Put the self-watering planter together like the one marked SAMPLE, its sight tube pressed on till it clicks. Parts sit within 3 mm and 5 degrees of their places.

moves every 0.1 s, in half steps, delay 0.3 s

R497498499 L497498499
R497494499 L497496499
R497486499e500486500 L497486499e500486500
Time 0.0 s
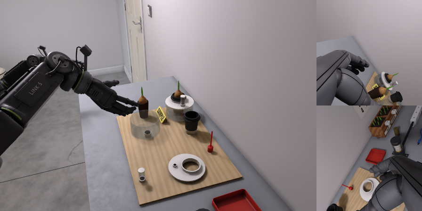C532 R473589410554545572557543430081t513490603i518589604m503590605r489590602l476588586e413576326 L391619541582503443445473421081t513510603i518411604m503411605r489410602l476412586e280648523

R497472499e500472500 L497472499e502472499
R497456499e500458500 L499456498e502458499
R497442499e501448502 L499444498e503450503
R499438498e501446502 L497438499e502446506
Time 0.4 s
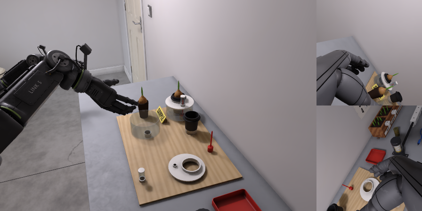C532 R473587411554545572557543430081t513490603i518589604m503590605r489590602l476588586e413573327 L391617542582503443445473421081t513510603i518411604m503411605r489410602l476412586e280646523

R499442498e501448502 L497440499e502446504
R497446499e500450500 L497446499e501448502
R497448499e500450500 L497448499e500450500
R497448497e500450500 L497448499e500450500
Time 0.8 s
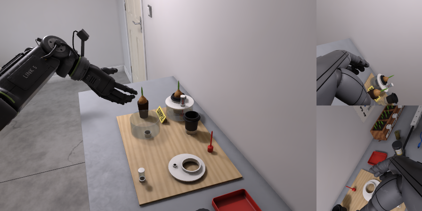C532 R473578410554545572557543430081t513490603i518589604m503590605r489590602l476588586e413566327 L391608541582503443445473421081t513510603i518411604m503411605r489410602l476412586e281639524

R497448497e500450500 L497448499e502450499
R497450499e500448500 L497450499e502450499
R497452499e500450500 L497452499e500450500
R497452499e500450500 L499450498e500452500
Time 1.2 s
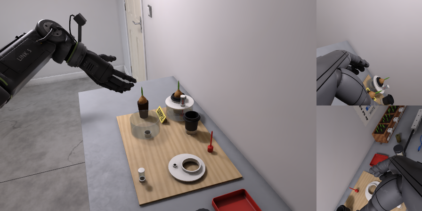C532 R473568410554545572557543430081t513490603i518589604m503590605r489590602l476588586e412555327 L391598541582503443445473421081t513510603i518411604m503411605r489410602l476412586e281628524

R497448499e500450500 L499448498e502450499
R497446499e501448502 L497446499e502448499
R497452499e502450499 L497452499e499450498
R497462499e502456499 L497464499e498456494
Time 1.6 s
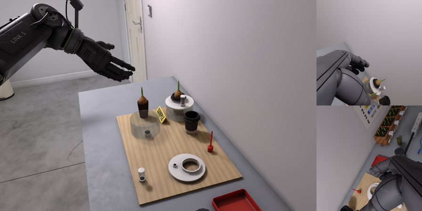C532 R473559410554545572557543430081t513490603i518589604m503590605r489590602l476588586e412546327 L391589541582503443445473421081t513510603i518411604m503411605r489410602l476412586e281619524

R497478499 L497478499e498472494
hold
hold
hold
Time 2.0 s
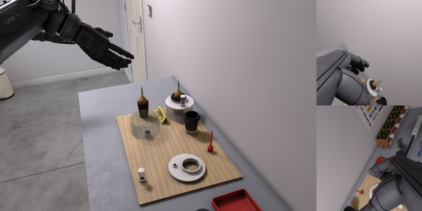C532 R473553411554545572557543430081t513490603i518589604m503590605r489590602l476588586e413540327 L391583541582503443445473421081t513510603i518411604m503411605r489410602l476412586e281612523

B502500500
B510500500
B523501500
B534502499
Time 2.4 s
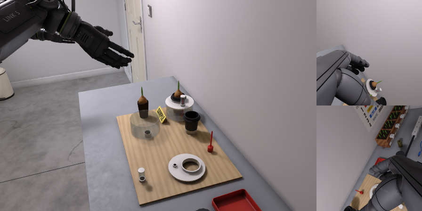C532 R473552411554545572557543430081t513490603i518589604m503590605r489590602l476588586e413538327 L391582542582503443445473421081t513510603i518411604m503411605r489410602l476412586e280611523

B541502499
B543502500
B539502500
B529501499
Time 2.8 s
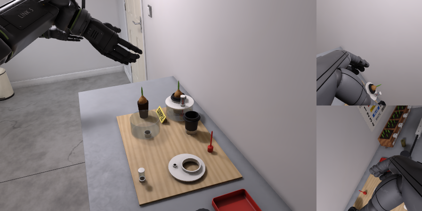C532 R480552417554544572557543430081t513490603i518589604m503590605r489590602l476588586e419538333 L399581548582503443445474421081t513510603i518411604m503411605r489410602l476412586e287611529

B515500499
hold
hold
hold
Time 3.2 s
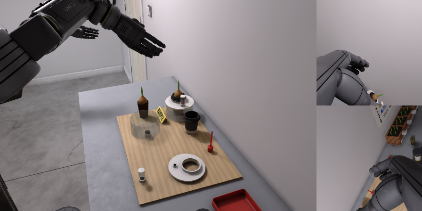C532 R494553429554545571557543430081t513490603i518589604m503590605r489590602l476588586e432538344 L413583560582503442445473421081t513510603i518411604m503411605r489410602l476412586e300611541

hold
hold
hold
hold
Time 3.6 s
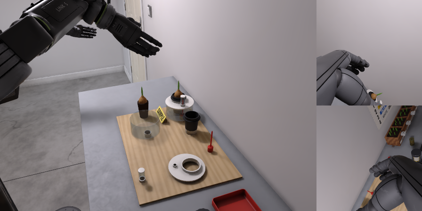C532 R491552427554544572557543430081t513490603i518589604m503590605r489590602l476588586e432538344 L411581558582503442445474421081t513510603i518411604m503411605r489410602l476412586e301611541

hold
hold
R497498497
hold
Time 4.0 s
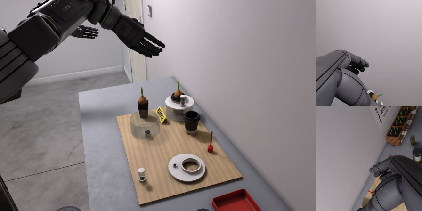C532 R493552428554545571557543430081t513490603i518589604m503590605r489590602l476588586e432538344 L412582559582503442445473421081t513510603i518411604m503411605r489410602l476412586e301611541

hold
hold
Ri499500500m500493500r500498500
Ri497500500m500474495r500479500l501492504
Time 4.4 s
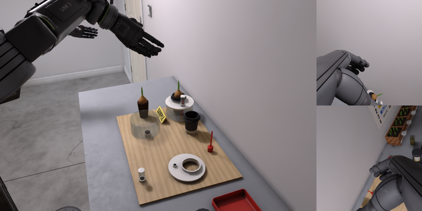C532 R493552428554545571557543430081t513490603i518589604m503590605r489590602l476588586e432538344 L412582559582503442445473421081t513510603i518411604m503411605r489410602l476412586e301611541

Ri496500500m501455478r501453487l503466504
Ri496500500m502455461r502449465l506447487
Rm501473463r502465454l505455465
Rr501489467l503477462
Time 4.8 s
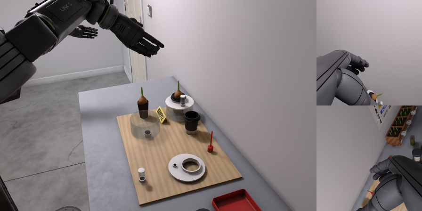C532 R492552428554545571557543430074t513490603i515589604m504564600r490568602l477578590e432538344 L411582559582503442445473421081t513510603i518411604m503411605r489410602l476412586e301611541

Rr501498485l500496475
Rm500499497r500500496l500500493
Rl501500498
R507500497500498500500l501500498
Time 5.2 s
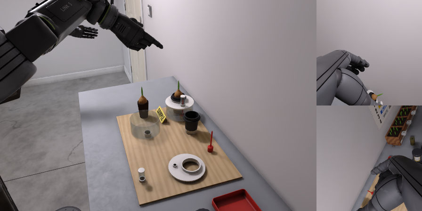C532 R492552428554545571557543430060t513489603i513588604m505537564r491534558l482533554e432538344 L411582559582503442445473421081t513510603i518411604m503411605r489410602l476412586e301611541

R527506492498494501500r500500499e513524501
R556516489496488502500e524546500
R587532484492480501500e538570507
R616558480486472502500e548590514
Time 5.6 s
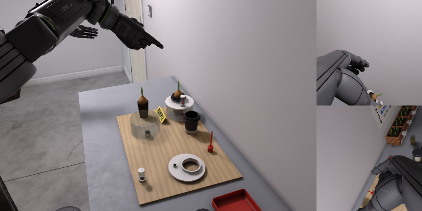C532 R494552427553545572558543431060t513489603i513588604m505536562r492534556l482533551e433539344 L411582559582503442445473421081t513510603i518411604m503411605r489410602l476412586e301611541

R635590485477466501500e558606529
R643624497467458499500e568618547
R637658514457450497500e571620567
R621682537449444494500e566608582
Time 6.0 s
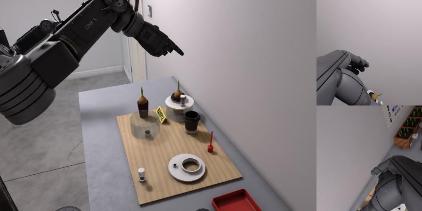C532 R512561425540551576568539438060t513489603i513588604m505536562r492534556l482533550e441554346 L411582559582503442445473421081t513510603i518411604m503411605r489410602l476412586e301611541

R600692559441438491500e565596600
R574686575438436488500e558580608
R552666580437438486500e551564611
R533636575441444484500e540546602
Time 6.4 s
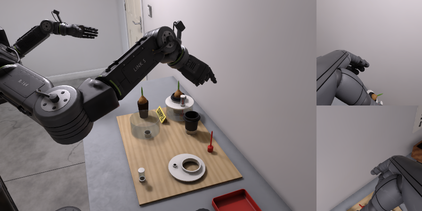C532 R535592429517572568587522455060t513489603i513588604m505536562r492534556l482533550e452573359 L412582559582503442445473421081t513510603i518411604m503411605r489410602l476412586e301611541

R518602562450452485500e528532584
R510568544465466489500
R503536523480480494500
R500514509
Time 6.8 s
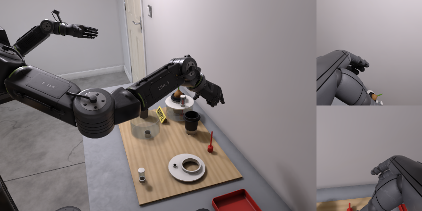C532 R542617441503589545598506481060t513489603i513588604m505536562r492534556l482533550e459581373 L412582559582503442445473421081t513510603i518411604m503411605r489410602l476412586e300611541

hold
R497498499499500498500
R497498499
hold
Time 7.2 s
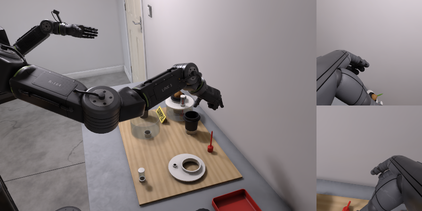C532 R543624445502594534600501493060t513489603i513588604m505536562r492534556l482533550e461584381 L411582559582503442445473421081t513510603i518411604m503411605r489410602l476412586e300611541

R497506499500502500500t500505501i500494501
R497518499502506499500t500511501i500489501
R497542499502514499500t500512501i500488501
R495570498502524499500t500513500i500492499
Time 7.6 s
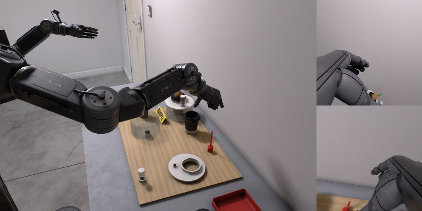C532 R543624445502594534600500493060t513489603i513587604m505536562r492534556l482533550e461584381 L411582559582503442445473421081t513510603i518411604m503411605r489410602l476412586e300611541

R495592498502530499500t500512500i500493499
R495604498501534497500t500512500i500490500
R495594498501530497500t500513500i500488500
R495572498501524497500t500511500i500488500
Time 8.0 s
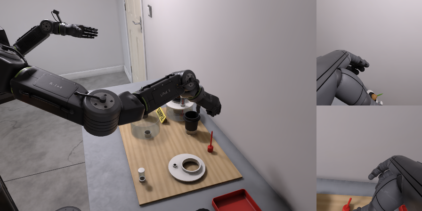C532 R543633445506594534599500483039t513504604i513574606m505536562r492534556l482533550e460587382 L411582559582503442445473421081t513510603i518411604m503411605r489410602l476412586e300611541

R495542498502514499500t500499500i500499500
Rt500509498i501489497m500500499r500500499l500500499
R497504499t499500500i500497500m500500501r500501500
R497500499t500504500r500500501
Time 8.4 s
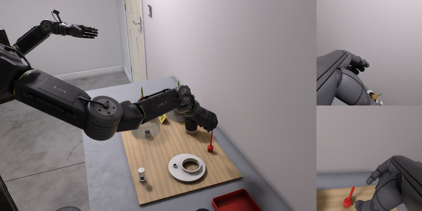C532 R543649444513593534594500466018t513518605i513561606m505536562r492534556l482533550e458595387 L412582559582503442445473421081t513510603i518411604m503411605r489410602l476412586e300611541

Rt500505500i500496500m500500501r500500501
Rt502522494i502479493m500500498r500500498l500501499
Rt500503499i500496499m500501500r500500499l500500501
Rt500496501i499506501l500500501
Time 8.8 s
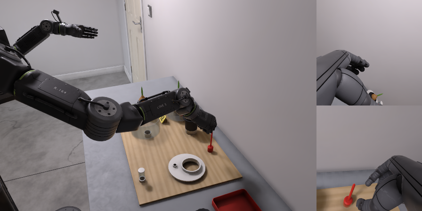C532 R543650444513593534594500465015t512519604i513558605m505536562r492534556l482533550e458596388 L411582559582503442445473421081t513510603i518411604m503411605r489410602l476412586e300611541

R497496497r500500501
hold
hold
Rt500499500
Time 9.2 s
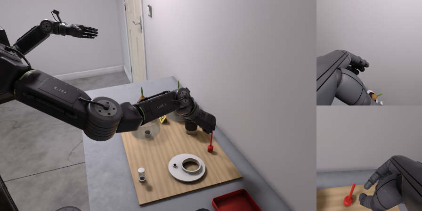C532 R542650444513593534594500465010t513524604i513555605m505537562r492534555l482533550e458596388 L411582559582503442445473421081t513510603i518411604m503411605r489410602l476412586e300611541

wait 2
R505502502t500503500i500499500
R515508504t500504500i500496500
R526518509t500504500
R531528511t500501500i500500501
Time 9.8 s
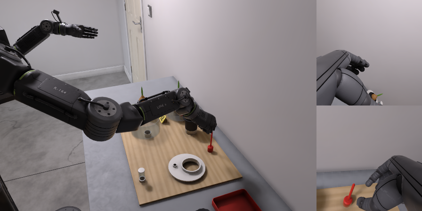C532 R542650444513593534594500465013t513522604i513557605m505537562r492534555l482533550e458596387 L411582559582503442445473421081t513510603i518411604m503411605r489410602l476412586e300611541

R523536514t500510497i501491497m500500499r500500499l500500499
R513540516t500501500i500499500m500499500r500499500l501500500
R506536513t500508498i501491498m500500499r500500499l500500499
R502528510t501513495i502487495m500500497r500500498l500500498
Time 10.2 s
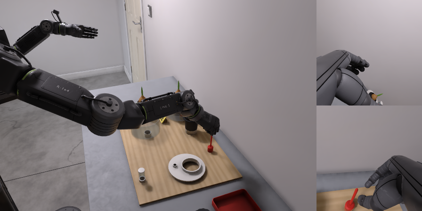C532 R548654446512593534594500465007t513526604i513554605m505537562r492534555l482533550e459597397 L412582559582503442445473421081t513510603i518411604m503411605r489410602l476412586e300611541

R500516504t500499500i500499500m500500501r500500501l500501500
Rt500493502i499507502m500500501r500500501l500500501
hold
hold
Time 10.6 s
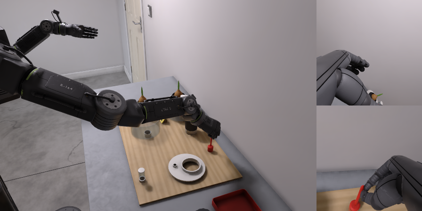C532 R549660448512593534594500465000t513535602i514544602m505537560r492534554l482533549e459598403 L411582559582503442445473421081t513510603i518411604m503411605r489410602l476412586e300611541

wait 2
Rt500504500i500498500
Ri500496500
Rt499505500
Rt500504500i501496500
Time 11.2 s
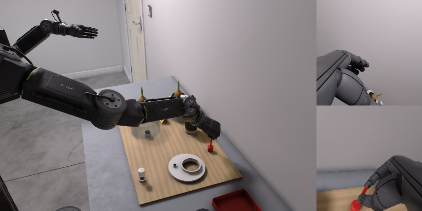C532 R549660448513593534594500465005t513527604i513552605m505537562r492534555l482533550e459599404 L411582559582503442445473421081t513510603i518411604m503411605r489410602l476412586e300611541

Rt500504500i501496500
Rt500504500i500496500
Rt500502499i500498499
R497498499m500500499r500500499l501500499
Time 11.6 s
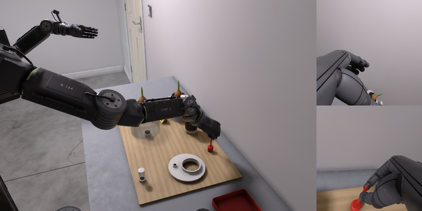C532 R549660448513593534594500465000t513531605i514548606m505537562r492534555l482533550e459599404 L411582559582503442445473421081t513510603i518411604m503411605r489410602l476412586e300611541

Rm500500498r500500498
Rl500500498
hold
hold
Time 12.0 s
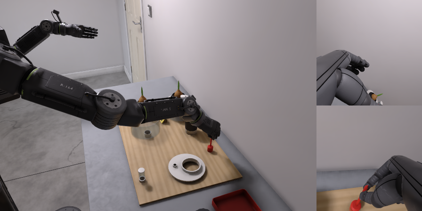C532 R549660448513593534594500465000t513532604i513548605m505537561r492534555l482533550e459599404 L411582559582503442445473421081t513510603i518411604m503411605r489410602l476412586e300611541

R497486499
R496470500
R485448505e507482462
R465432511500498500500
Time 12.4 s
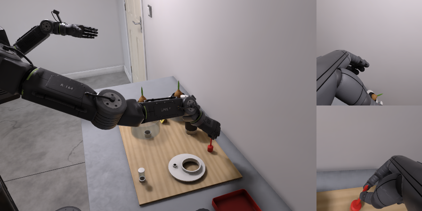C532 R549660448513593534594500465000t513532604i514548605m505537560r492534553l482533548e459599404 L411582559582503442445473421081t513510603i518411604m503411605r489410602l476412586e300611541

R434432524500492500500
R406442534500486500500
R388454542500480500500
R381462547501474502500
